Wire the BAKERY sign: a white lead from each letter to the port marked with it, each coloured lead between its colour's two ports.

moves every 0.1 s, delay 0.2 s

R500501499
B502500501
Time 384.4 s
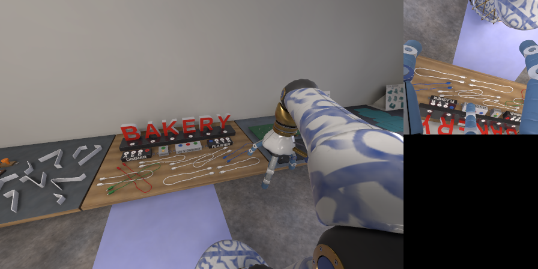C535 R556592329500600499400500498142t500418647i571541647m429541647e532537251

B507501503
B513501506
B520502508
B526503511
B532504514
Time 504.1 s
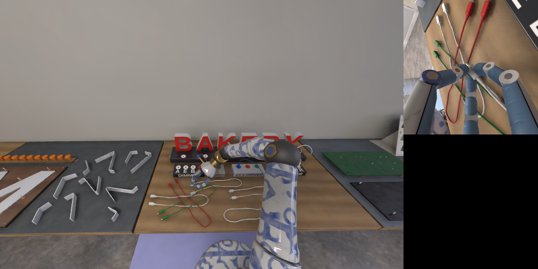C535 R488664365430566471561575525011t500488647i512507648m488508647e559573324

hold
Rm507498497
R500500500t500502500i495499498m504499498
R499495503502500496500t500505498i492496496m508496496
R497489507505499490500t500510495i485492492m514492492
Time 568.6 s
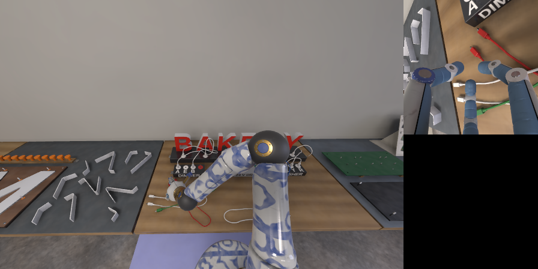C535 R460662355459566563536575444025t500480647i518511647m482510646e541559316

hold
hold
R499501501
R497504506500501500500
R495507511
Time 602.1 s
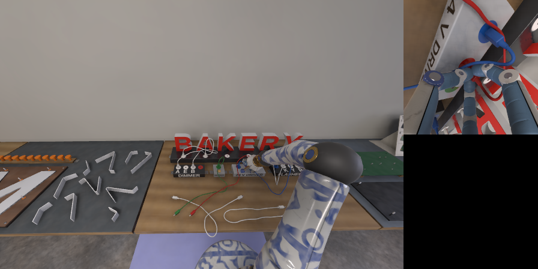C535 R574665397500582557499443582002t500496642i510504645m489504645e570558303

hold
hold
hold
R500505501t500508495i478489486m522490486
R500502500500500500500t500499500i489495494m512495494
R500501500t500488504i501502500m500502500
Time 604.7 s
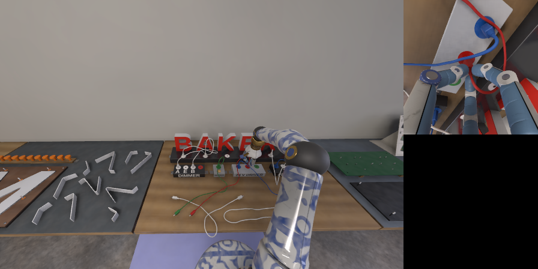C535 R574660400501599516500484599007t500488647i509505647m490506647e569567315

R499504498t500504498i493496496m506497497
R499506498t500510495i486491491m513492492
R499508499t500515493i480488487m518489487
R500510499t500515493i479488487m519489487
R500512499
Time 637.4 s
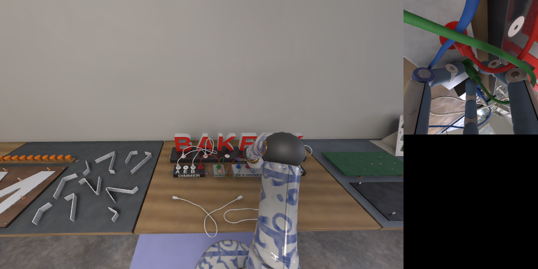C535 R587666398545580541559439554025t500481646i518511647m482511647e550559315

R488477489t500501500
R484468485t500506498
R479461481499500501500t500507498
R473457477496503504500
R465459475493507508500
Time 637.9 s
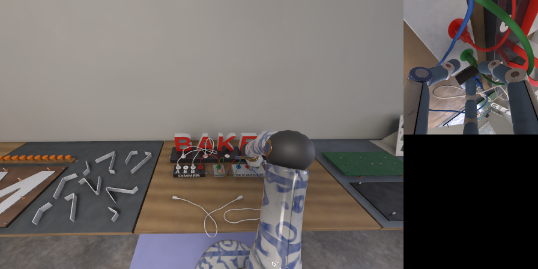C535 R581653391545580541559439554028t500476648i518511647m482511647e546549302

R453471475489510513500
R444486475487513518500
R441496476485515522500
R440499476485517525500e504503506
R440501476485518528500e507503506
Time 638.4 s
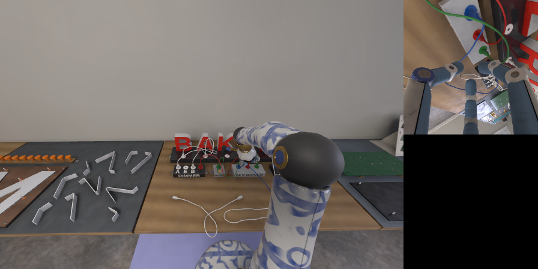C535 R558638378531592522578462550026t500479647i518511647m482511647e543544292

R440502476487519530500e508502504
R440504475489519532500
R441506475490520533500
R441508475493519533500
R441509475495519532500
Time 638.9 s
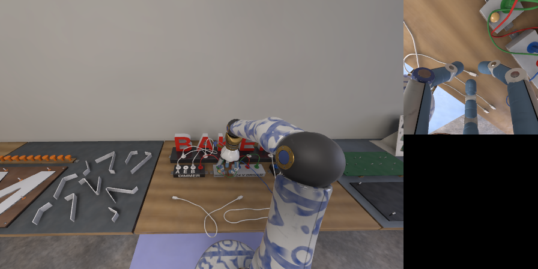C535 R528639366490600499596510527026t500479647i518511647m482511647e545544293

R441511474498518530500
R441514475500516529500
R444523477501514526500
R451533482501513521500e528516524
R466543489501509513500e539530541
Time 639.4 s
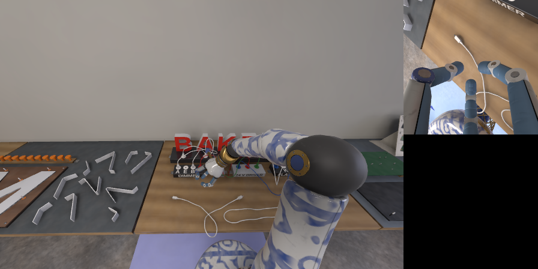C535 R492644352437577506577564495025t500479647i518511647m483511647e549544290

R480548495501505507500e543541549
R490539499e533538540
R495526499e521527524
R498513500e510513511
Re503504503
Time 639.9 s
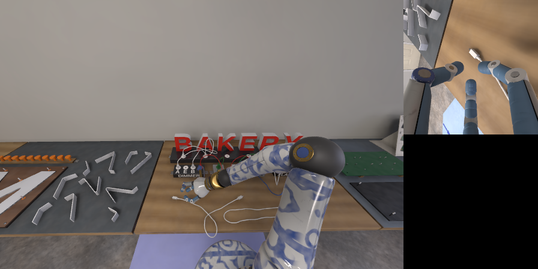C535 R478662348426565514564576488025t500479647i518511647m483511647e564558306

R500502500
hold
R499501500
R495504501
R489507502
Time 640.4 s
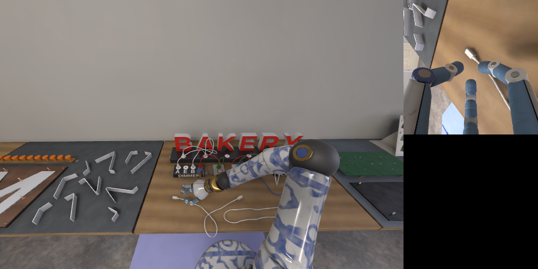C535 R478665348426565514564576488025t500479647i518511647m483511647e567561310

R480512504
R474516505499499499500e506532527
R476518505e515543528
R482516504e522549523
R489512503e520543516
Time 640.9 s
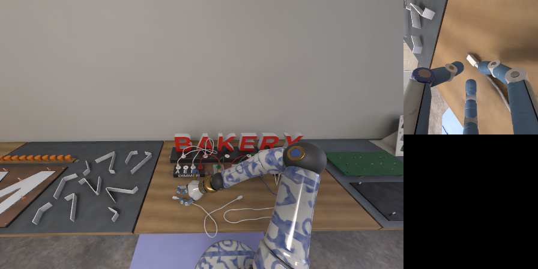C535 R470669349426566513565575488025t500479647i518511647m483511647e569570318

R494510501e513530509
R496507501e507518505
R498505500e504511503
Ri500501500e503504501
Re501502501
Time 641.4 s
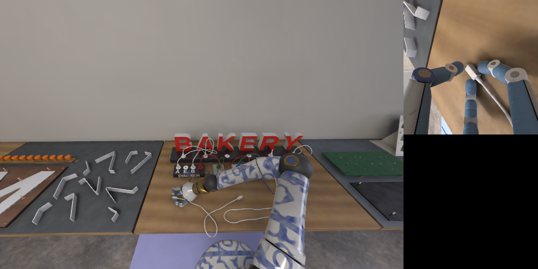C535 R464675351426566513565575488024t500479647i518509647m483509646e576589326

Rm499502500e500501500
Ri500503500e500501500
Rm499503501e500501500
Ri500504501e499501501
Rm499504501e500500500
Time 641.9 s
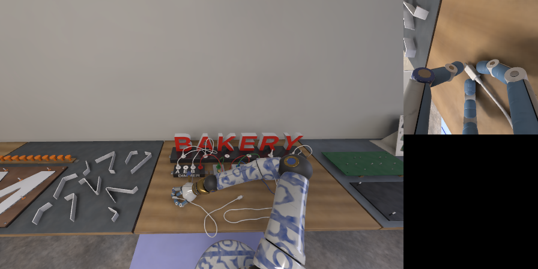C535 R464675351426566513565575488023t500479647i518508646m483508646e576590326

Ri500504501m498504501e500500500
Ri500505501e500500500
Re499501501
Rt500503500i498502501m501502501e500500500
Rt500506500i496499501m503499501e500500500
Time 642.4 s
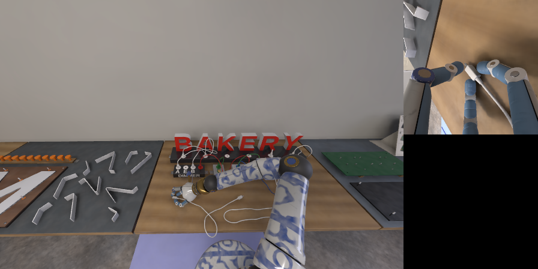C535 R464675351426566513565575488024t500479647i517509646m483509646e577590326

Re500500500
Rt500506500i495498500m504499500e499501501
Ri496499500m505498500e499500500
Rt500504498i495498498m505499498e499499500
Rt500506497i492496496m508497496e500499500
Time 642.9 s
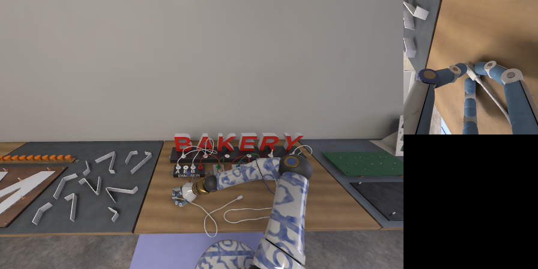C535 R464676351426566513565575488014t500486647i513507647m486507647e577590326

Rt500499500i498500500m503500500e500500500
Rt500498501i498501500e500500500
R500502500m503500501e500500500
Ri497501500m504500500e500499500
R500500500i496501499e499496499
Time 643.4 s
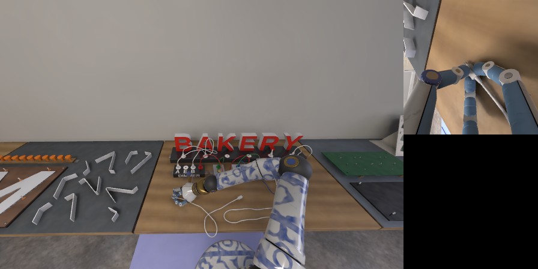C535 R464676351426566513565575488010t500489646i513506647m487506647e577591326

R499497500m504501499e497492498
R499493500m505501498e493483496
R500489500i495500498e486471492
R500483499e472452485
R500478500i494500498m505499498e460440478
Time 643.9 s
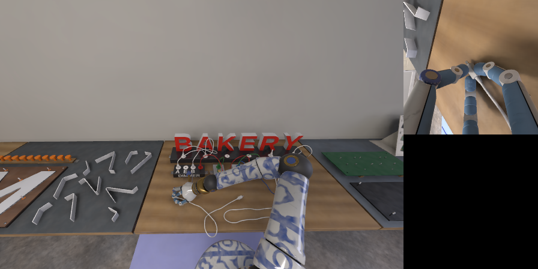C535 R464674351426566513565575488011t500488646i513507648m488507648e575587325

R499479499e464450478
R499484500i494499497m506499497e475468482
R500492500e487484490
Ri493499497e496494496
Ri493499497m506498497e499499499
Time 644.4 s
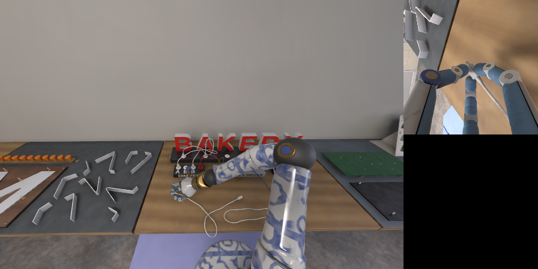C535 R464664351426566513565575488011t500488646i512507647m488507647e559563316

Rm507498497e500500500
Ri493498497e500499500
Ri492498497e500499499
R500501501t500502500i496499498m504499498
R500496503500497497500t500502499i495498497m506497497
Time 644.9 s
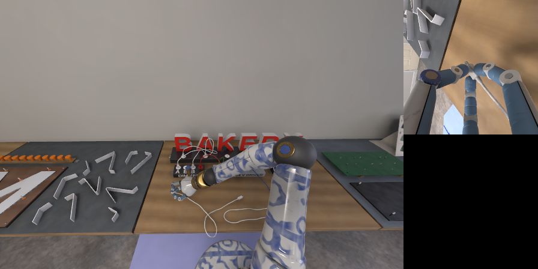C535 R464663351426566513565575488011t500488646i512507647m488506647e559563316

R499491507499493493500t500507497i489494494m512494494
R498484512499486486500t500512493i481490488m519490488
R499479516499481479500t500514492i478489486m523489485
R500478518500478473500t500511494i478491486
R501480519502476471500t500509495i478491486
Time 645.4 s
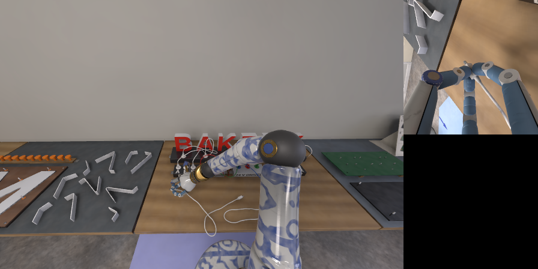C535 R464658355435576502576565497004t500494644i511503646m489503646e536552307

R501484520505475470500i477491486
R501486520508475471500t500508495
R500488519510475472500m523492485
R500490519512475474500i477492485
R500493519515475475500
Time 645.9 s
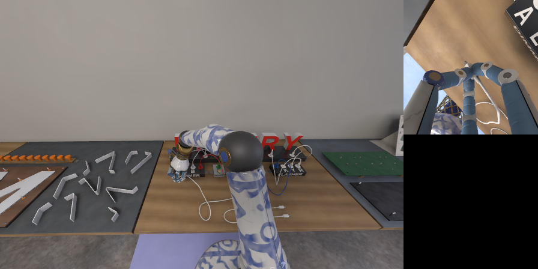C535 R466649364482598490590520538003t500495643i511503646m489503646e515555308

R501496520517474476500
R501499521519474478500
R503502522520474480500
R504507524522474482500
R505512527522475484500
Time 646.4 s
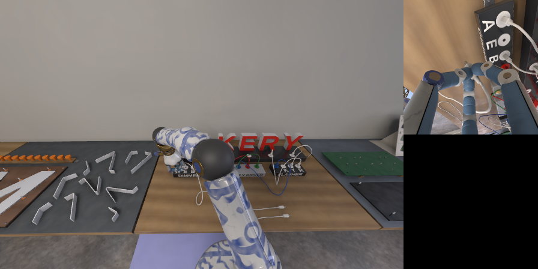C535 R468645375520597516567474570003t500495643i511503646m489503646e504558305

R505521530517481489500
R505528530510488494500t500507496i476493485m524493485
R505530524
R504526516501498499500t500509494i478491486m522491486
R502518508
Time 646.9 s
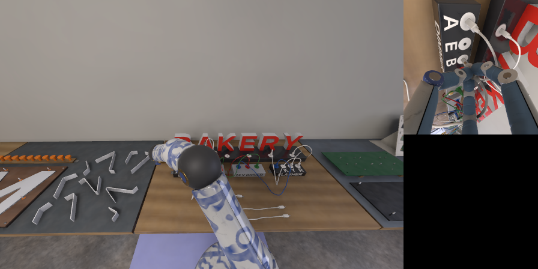C535 R471651391529579554530439574003t500495643i511503646m489503646e497560303

R501511504
R501506502t500509495
hold
hold
hold
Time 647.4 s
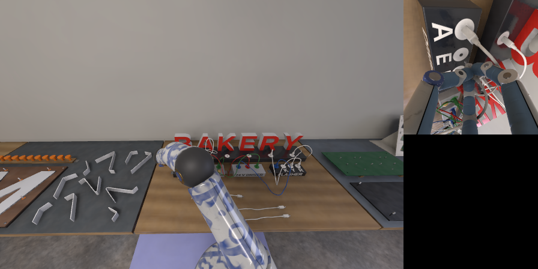C535 R472659395529578555528438573002t500496643i511503646m489503646e494565307

R501505500499500501500t500512492i475489482m526489482
R501508501i474488481m526488481
R502510502498500501500m527488481
R501509502498500501500
R501506501
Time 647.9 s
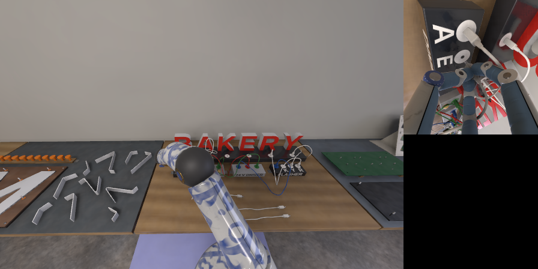C535 R472661396528580554529440574002t500496642i511503646m489503646e495566308

hold
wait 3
R500502500
R500503500
R500505500
R500506500
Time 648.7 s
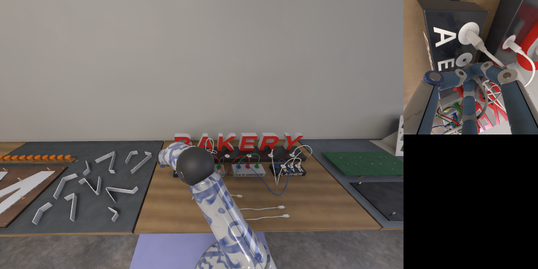C535 R473663396528580553529441575002t500496642i511503646m489503646e495566309

R500506500
R500507500
R500508500
R500509500
R500510501
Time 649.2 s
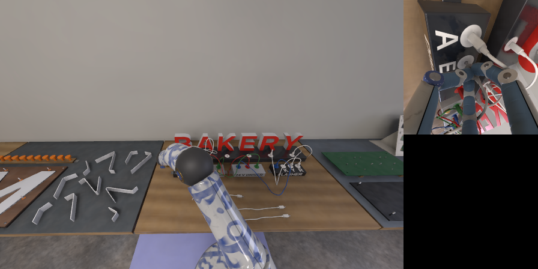C535 R472664396528580553529440575001t500496642i511503646m489503646e494567309

R501511501
hold
R501510501
hold
hold
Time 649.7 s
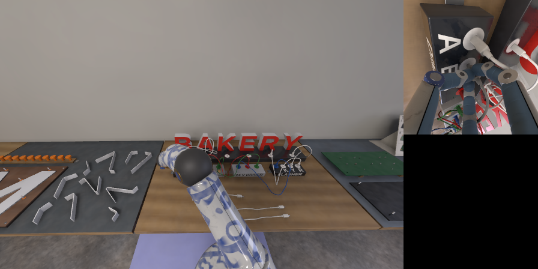C535 R472666396527580553530440574000t500498641i511504646m489503646e493568310

hold
R501509502
R501510502
R501511502
R501512502
R501513502
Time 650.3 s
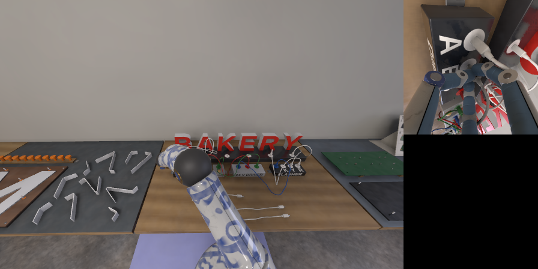C535 R472666396527580553530440574000t500499640i511504645m489503646e493568310

hold
hold
hold
R501506501t500505497i477489484m524490483
R500502500500500500500t500496502i488495493m513496492
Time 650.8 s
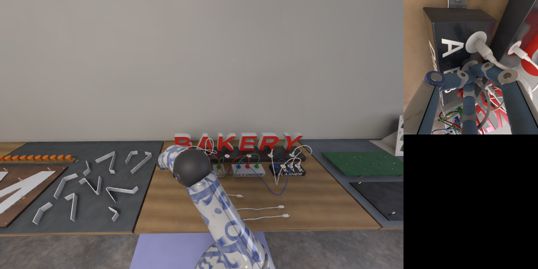C535 R472667396527580554530440574000t500500640i510504645m489502646e492568310

R500501500t500486506i500503499m500504499
R500500500499500501500t500483507i505506501m495507501
R501495502494500503500t500483506i506507501m495507501
R502490504489500506500t500492502i506506501m496507501
R502490505486501507500t500498500i505504501m497505500
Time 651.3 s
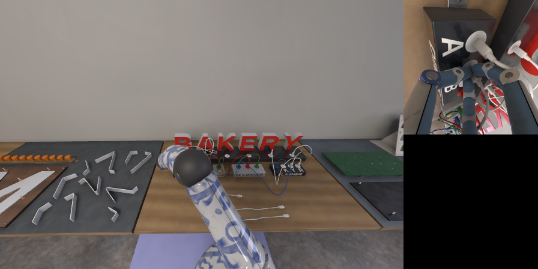C535 R472666395527581553530441575013t500486646i513507645m486506646e495567310

R502493505486501507500i504503501m499504500
R502495504486500508500
R502495504486500508500i501501501m500501501
R502495505486500508500i500500501
R502496505487500508500m500499501
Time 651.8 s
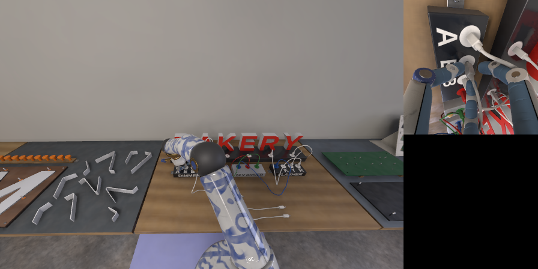C535 R472662397516594532537465586025t500481646i518511647m483512646e506568318

R502498503492500505500i499499500
R501500501497500502500i499499500m501498500
hold
Ri498499499
Rm501499499
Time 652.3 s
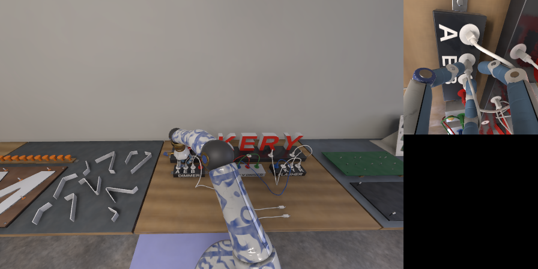C535 R472660398508598518539481590024t500481646i518511647m483511647e510572323

hold
hold
R503501500498500501500t500505500i496497500m504497500
R505502500496500501500m504498500
R505502500i496497500m504498500
Rt500505500i496497500m505498500
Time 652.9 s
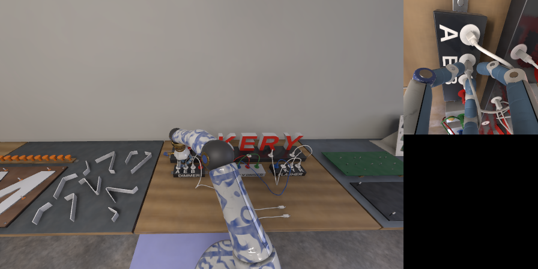C535 R473660398507599516539483590017t500484646i515509647m485508647e511572324

Rt500505500i496497500m504498500
Ri496497500m504498500
R499502501t500505500i495497500m505497500
R498502501t500503500i499500500
R498503501t500503499i495498498m504498498
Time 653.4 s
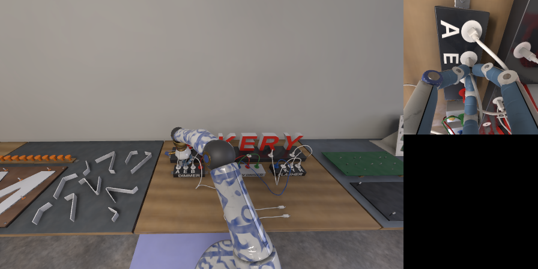C535 R474661398507599514539484591005t500490647i509505647m491505647e511573324

R498505500t500509495i488493493m512493493
R499507500t500514492i481489488m518489488
R499508499t500515492i480488487m519488487e502503503
R499510499
R500513499
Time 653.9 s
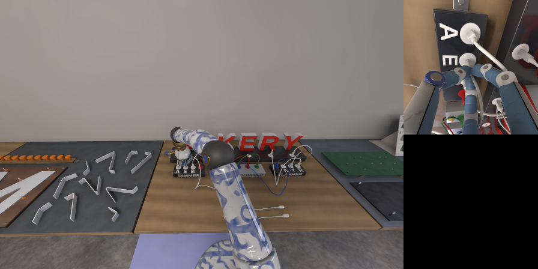C535 R473661398506599514539484591002t500493646i508505647m492505647e511573325

R500515500
R500516500
R499513500
hold
hold
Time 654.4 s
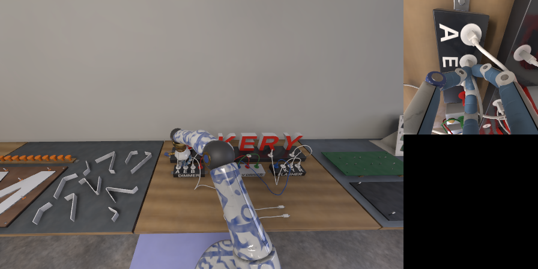C535 R473662398506599515539484590000t500494646i508505647m492505647e511574326

R500507500499500500500t500510494i483490489m516490489
R500502500t500500497i493496494m506496494
R500501500500500500500t500489500i505503498m494503498
R500500499t500486501i509506500m490505500
R500499499t500486502i511506501m489506501
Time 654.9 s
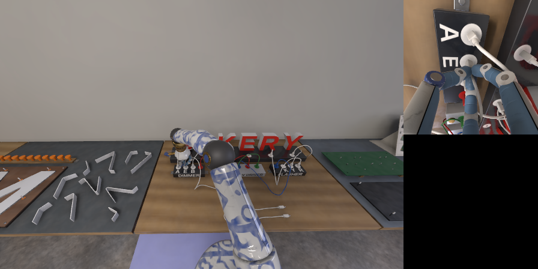C535 R473662398507599515539484590002t500492645i509505647m492505646e512573325

Rt500493501i509506501m490506501
Rt500498500i506504500m493504500
R500500500t500501500i504503500m496503500
R500498500m498501501
R500496500i501501500
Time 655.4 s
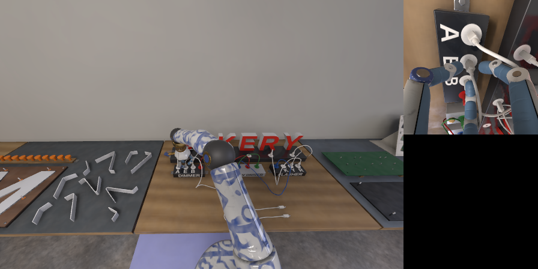C535 R473662398507599515539484590029t500479646i520511646m480512646e512573324

R500493499i500500501m500500501
R499488498i499499500m501500500
R499480497i498499500m502499500
R498472496i498498500m503499500
R498465495i498499500m503498500
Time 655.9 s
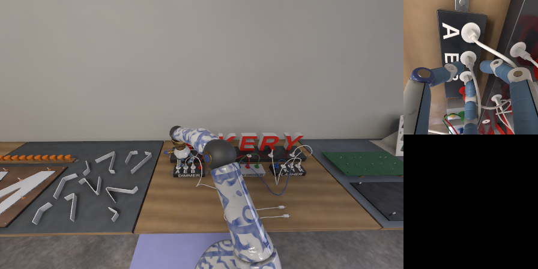C535 R473657397507599515539484590030t500480647i520512647m479512647e512571323

R498462494i498499500
R498468495
R499480496
R499491499
hold
